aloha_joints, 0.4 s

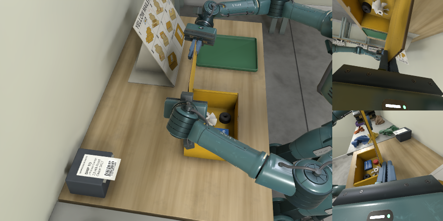R joints 79 45 -74 79 -40 53 -65, 580 -102 186, 18 92 -34, 98 -19 0, 3. L joints 95 47 -88 70 -32 72 108, 562 161 219, 2 -87 -49, 100 2 0, 3. Torso joints 291. Base. Camera 504 871 909, 12 -69 -72, -99 -17 0
[1.662, 0.814, -1.541, 1.216, -0.565, 1.264, 1.886, 0.02, 1.379, 0.790, -1.291, 1.379, -0.705, 0.926, -1.132, 0.03, 0.291, 0.000, 0.000, 0.000]

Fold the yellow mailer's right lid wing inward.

[1.662, 0.815, -1.540, 1.218, -0.565, 1.262, 1.885, 0.00, 1.370, 0.749, -1.276, 1.398, -0.685, 1.015, -1.176, 0.51, 0.291, 0.000, 0.000, 0.000]
